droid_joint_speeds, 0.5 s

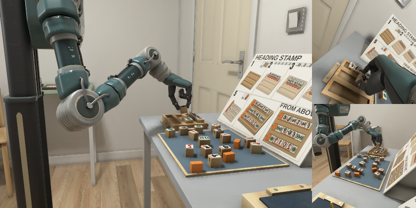R joints 8 24 -34 126 -4 -81 41, 469 -69 72, 18 2 -98, 98 1 18, 11, tips 18 29 124, 15 63 125, 7 45 62, -10 43 56, -22 42 51. Torso joints 727. Base. Camera 196 -936 263, 19 96 -20, 98 -19 0

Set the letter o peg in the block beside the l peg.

[-0.06, -0.02, -0.03, -0.07, -0.12, 0.09, 0.05, 1.00, -0.003, 0.000, 0.002, -0.002, 0.001, 0.000, 0.000, 0.000, 0.000, 0.000, 0.000, 0.000, 0.000, 0.000, 0.000, 0.000, 0.000, 0.000, 0.000]
